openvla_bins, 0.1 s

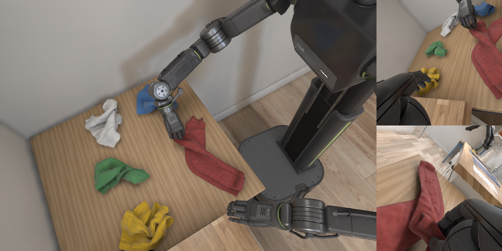R -34 30 1037, 11 52 84, 44 74 -51, 0, tips 15 37 102, 17 51 105, 3 49 105, -10 45 102, -23 47 91. L 192 256 747, 8 48 87, 96 20 -20, 81, tips 13 31 89, 18 -110 90, 3 -110 91, -10 -111 88, -26 -104 71. Base. Camera 1802, -9 -48 -87

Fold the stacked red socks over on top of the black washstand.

126 129 127 127 128 127 0 128 128 128 128 128 128 128 128 128 128 128 128 128 128 128 128 128 128 128 128 128 255 128 128 128 128 128 128 128 128 128 128 128 128 128 128 128 128 128 128
